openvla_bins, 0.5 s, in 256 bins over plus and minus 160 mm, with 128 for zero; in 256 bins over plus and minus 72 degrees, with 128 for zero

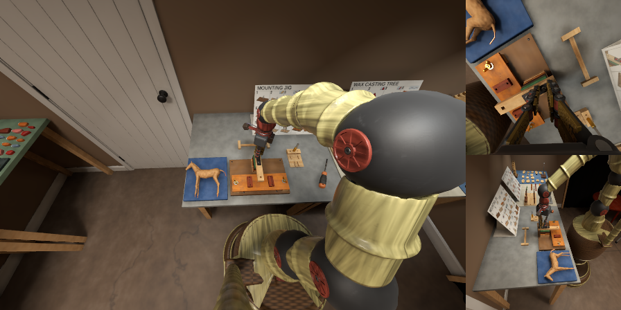R 130 -8 792, 0 52 85, 40 -78 48, 16. Base. Head 0 58. Camera 805, 0 -52 -85

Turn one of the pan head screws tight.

129 128 127 128 74 40 31 128 128 128 128 128
